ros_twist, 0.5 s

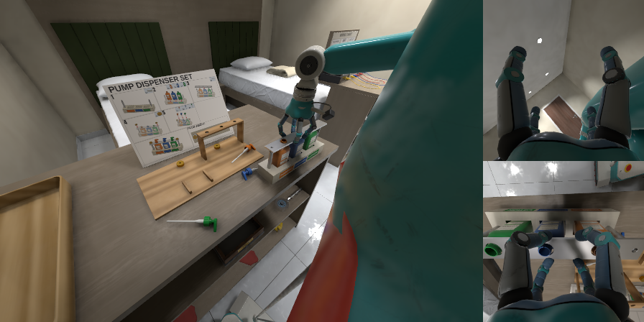R 277 -544 916, -1 -1 -100, 86 51 -2, 50, tips 0 -32 122, 32 0 122, 0 32 122, -32 0 122. L 229 105 1492, -71 -41 57, -59 79 -17, 126, tips 0 73 123, 73 0 123, 0 -73 123, -73 0 123. Base. Head -52 41. Camera 128 -66 1212, 47 -59 -66, -78 -62 0

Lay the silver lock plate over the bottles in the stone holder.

right_twist: {linear: {x: 0.001, y: 0.001, z: -0.015}, angular: {x: 0.00, y: 0.00, z: 0.00}}
right_gripper: {position: 0.035}
right_thumb: {thumb_x: 0.000, thumb_y: 0.000, thumb_z: 0.000}
right_index: {index_x: 0.000, index_y: -0.002, index_z: 0.000}
right_middle: {middle_x: 0.000, middle_y: 0.000, middle_z: 0.000}
right_ring: {ring_x: 0.000, ring_y: -0.002, ring_z: -0.002}
left_twist: {linear: {x: 0.000, y: 0.000, z: 0.000}, angular: {x: 0.00, y: 0.00, z: 0.00}}
left_gripper: {position: 0.126}
left_thumb: {thumb_x: 0.000, thumb_y: 0.000, thumb_z: 0.000}
left_index: {index_x: 0.000, index_y: 0.000, index_z: 0.000}
left_middle: {middle_x: 0.000, middle_y: 0.000, middle_z: 0.000}
left_ring: {ring_x: 0.000, ring_y: 0.000, ring_z: 0.000}
cmd_vel: {linear: {x: 0.000, y: 0.000}, angular: {z: 0.000}}
head: {pan: 0.00, tilt: 0.00}
